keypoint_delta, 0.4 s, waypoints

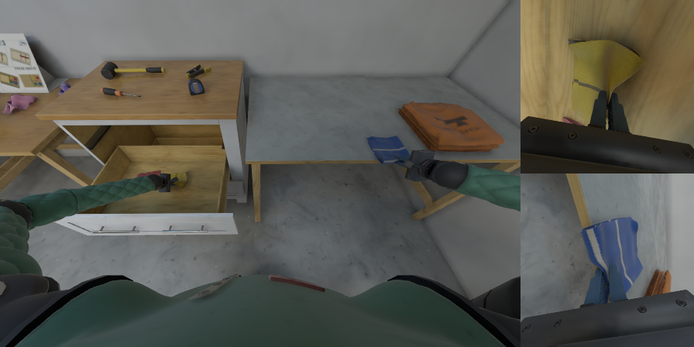R 583 552 488, -6 57 82, -1 -82 57, 8. L -573 944 631, -1 84 54, 1 54 -84, 5. Base. Head 0 53. Camera 1371, 0 80 60, 100 0 0

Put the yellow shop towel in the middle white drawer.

R500500500500496502500503497 L500510490500505495500486519 B500500500 E500500
